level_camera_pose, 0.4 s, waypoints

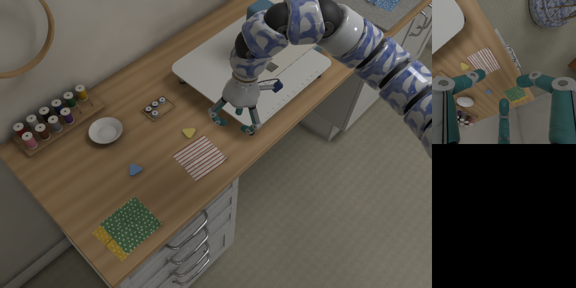R 46 821 658, -12 99 -7, -27 -10 -96, 53, tips 0 -43 144, 26 15 133, -26 15 133. Camera 1076, 0 81 58, 100 0 0
R511705415488599493473490404053t500500500i500500500m500500500

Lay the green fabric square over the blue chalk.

R480699402483598488496487401030t500518488i492495499m508495499
